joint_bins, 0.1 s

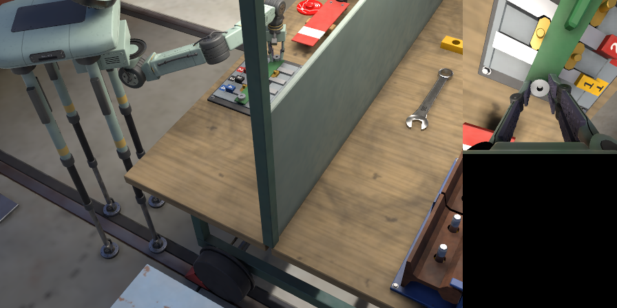R joints 24 111 -101 74 -67 86 153, 815 140 59, 0 0 -100, -97 26 0, 29. Torso joints 600. Base. Camera 547 -1777 1507, 0 69 -73, 99 -11 -10

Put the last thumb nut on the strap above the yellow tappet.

128 128 128 128 128 128 128 86 128 128 128 128
